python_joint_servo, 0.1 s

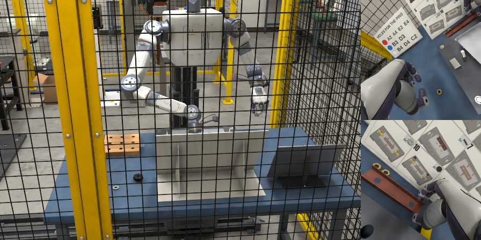R joints 48 31 -73 82 21 -61 68, 619 -148 17, 0 1 -100, 100 -10 0, 29, tips 19 24 124, 24 68 125, 7 67 125, -10 43 56, -22 42 50. L joints 4 28 -18 130 15 -87 25, 445 190 129, -1 0 -100, -99 12 1, 7, tips 18 -32 106, 18 -63 108, 6 -43 74, -10 -41 66, -22 -40 59. Torso joints 800. Base. Camera 2019 -664 910, -87 26 -42, 29 96 0
right.servo_j([0.836, 0.533, -1.275, 1.438, 0.364, -1.060, 1.182])
right.gripper.move(0.029)
right.move_thumb(0.019, 0.024, 0.124)
right.move_index(0.024, 0.068, 0.125)
right.move_middle(0.007, 0.067, 0.125)
right.move_ring(-0.010, 0.043, 0.056)
right.move_little(-0.022, 0.042, 0.050)
left.servo_j([0.063, 0.482, -0.317, 2.269, 0.264, -1.525, 0.434])
left.gripper.move(0.007)
left.move_thumb(0.018, -0.032, 0.106)
left.move_index(0.018, -0.063, 0.108)
left.move_middle(0.006, -0.043, 0.074)
left.move_ring(-0.010, -0.041, 0.066)
left.move_little(-0.022, -0.040, 0.059)
torso.move(0.800)
base.move(0.000, 0.000, 0.000)

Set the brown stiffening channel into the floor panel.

right.servo_j([0.843, 0.536, -1.264, 1.463, 0.366, -1.102, 1.197])
right.gripper.move(0.014)
right.move_thumb(0.022, 0.060, 0.110)
right.move_index(0.022, 0.051, 0.119)
right.move_middle(0.006, 0.051, 0.118)
right.move_ring(-0.010, 0.042, 0.056)
right.move_little(-0.021, 0.042, 0.051)
left.move_middle(0.006, -0.044, 0.074)
left.move_little(-0.021, -0.040, 0.058)
